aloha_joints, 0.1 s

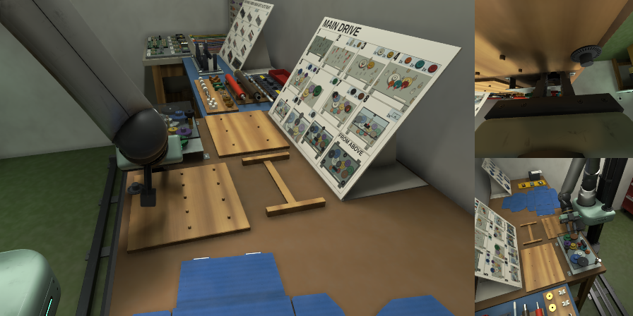R joints -63 22 -30 137 102 46 35, 315 357 20, 0 71 -70, -100 0 0, 25. Torso joints 396. Base. Camera 365 -201 362, 19 83 -53, 97 -23 -2
[-1.096, 0.384, -0.519, 2.400, 1.780, 0.804, 0.618, 0.22, 0.396, 0.000, 0.000, 0.000]

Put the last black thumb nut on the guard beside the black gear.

[-1.090, 0.366, -0.526, 2.410, 1.757, 0.803, 0.625, 0.18, 0.396, 0.000, 0.000, 0.000]
